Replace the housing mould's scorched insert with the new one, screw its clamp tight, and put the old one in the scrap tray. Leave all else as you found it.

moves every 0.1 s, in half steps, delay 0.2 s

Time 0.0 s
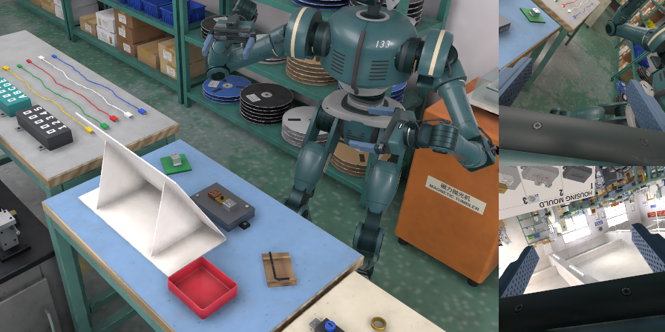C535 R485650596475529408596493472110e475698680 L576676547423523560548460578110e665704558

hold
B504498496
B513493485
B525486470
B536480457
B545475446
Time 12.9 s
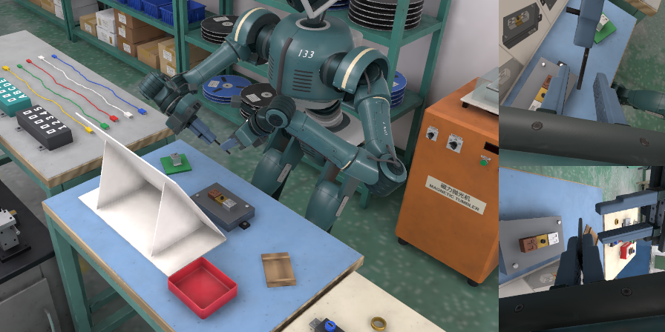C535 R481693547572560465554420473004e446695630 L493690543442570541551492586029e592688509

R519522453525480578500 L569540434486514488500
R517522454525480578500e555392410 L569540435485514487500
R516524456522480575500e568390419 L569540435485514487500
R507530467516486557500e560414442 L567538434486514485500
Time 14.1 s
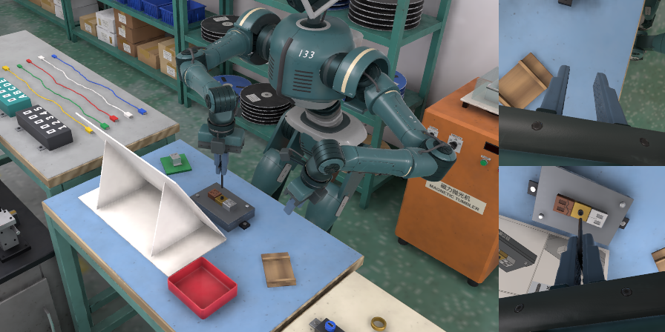C535 R486706532500600500598501479004e462663602 L533713503473592528572500569029e617679513

hold
R497506501500546500500
R495512504500590500500
R497510505500606500500
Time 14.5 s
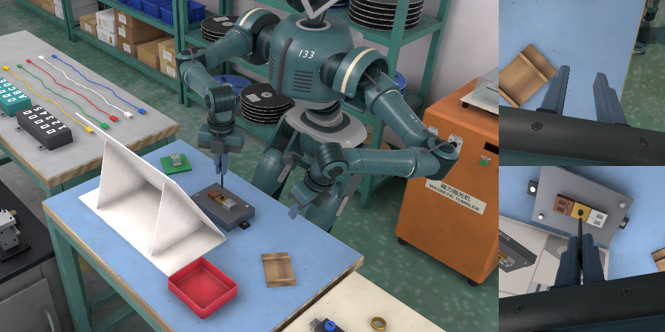C535 R486707532500600500597500475004e462663602 L534713502474593527572500569029e617679513

R497502505500608500500
R497500505500608500500
R497500505500608500500
R499500506502608501500
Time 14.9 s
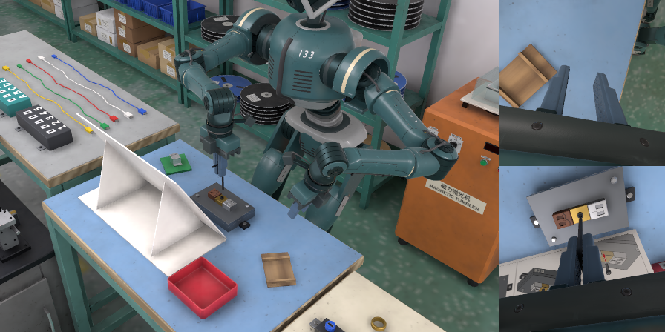C535 R485708533500600500549500413004e460665603 L534713502474593527572500569029e617679513

R500498504502602501500e500508500
R501500503500562500500
R502500501500522500500
hold
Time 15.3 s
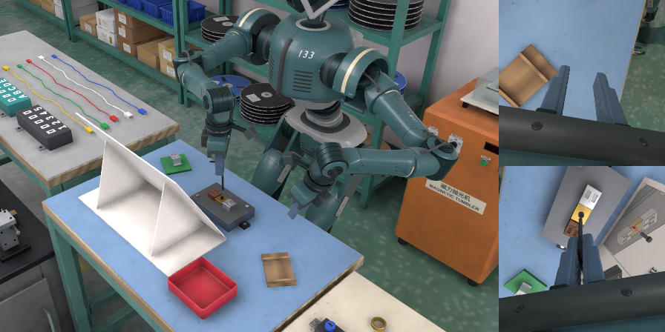C535 R485708534500600500477500403004e460666604 L534713502474593527572500569029e617680513

R500500500
R500502500
R497512501
R497524501500498500500
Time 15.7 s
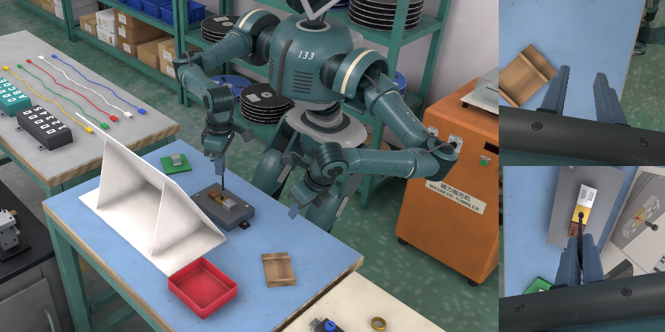C535 R485708534500600500473500404004e460666604 L534713502474593527572500569029e617680513

R497528501
R497524501500498500500
R498516499
R500512500
